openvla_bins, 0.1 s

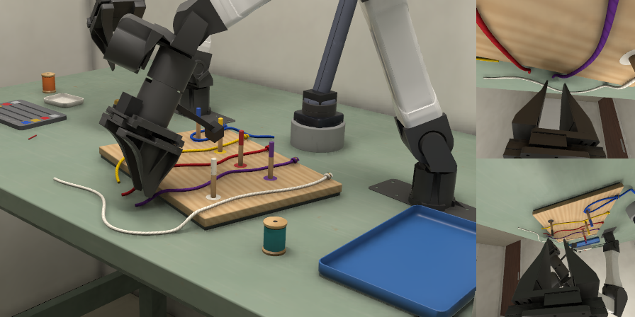R -210 -171 1301, 28 92 -27, 89 -14 44, 28. L -135 40 1061, -42 90 3, 57 30 -77, 28. Camera 433, 2 -94 -34

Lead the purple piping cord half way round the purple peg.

128 128 128 128 128 128 96 128 133 130 128 128 128 95
